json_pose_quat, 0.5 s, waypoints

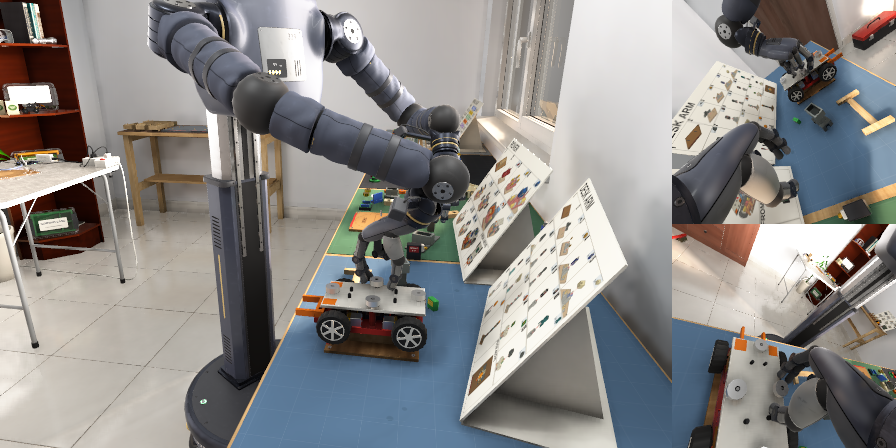R 521 -120 855, 0 0 -100, -99 -11 0, 37, tips 15 21 124, 24 73 126, 6 73 126, -10 40 66, -21 39 60. L 449 169 895, 0 0 -100, -67 74 0, 37, tips 14 -20 125, 23 -73 125, 7 -73 125, -10 -40 66, -21 -39 59. Base. Camera 996 -687 1216, -68 66 -33, 70 72 0
{"right": {"position": [0.521, -0.120, 0.855], "rotation": [0.000, 0.745, -0.667, -0.003], "gripper": 0.037, "thumb": [0.015, 0.021, 0.124], "index": [0.024, 0.073, 0.126], "middle": [0.006, 0.073, 0.126], "ring": [-0.010, 0.040, 0.066], "little": [-0.021, 0.039, 0.060]}, "left": {"position": [0.449, 0.169, 0.895], "rotation": [0.001, -0.357, 0.934, 0.000], "gripper": 0.037, "thumb": [0.014, -0.020, 0.125], "index": [0.023, -0.073, 0.125], "middle": [0.007, -0.073, 0.125], "ring": [-0.010, -0.040, 0.066], "little": [-0.021, -0.039, 0.059]}, "base": [0.000, 0.000, 0.000]}

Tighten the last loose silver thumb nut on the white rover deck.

{"right": {"position": [0.521, -0.119, 0.854], "rotation": [0.002, 0.745, -0.667, -0.001], "gripper": 0.020, "thumb": [0.016, 0.035, 0.122], "index": [0.023, 0.064, 0.125], "middle": [0.006, 0.064, 0.124], "ring": [-0.010, 0.040, 0.064], "little": [-0.021, 0.039, 0.059]}, "left": {"thumb": [0.015, -0.020, 0.125], "little": [-0.021, -0.039, 0.060]}}
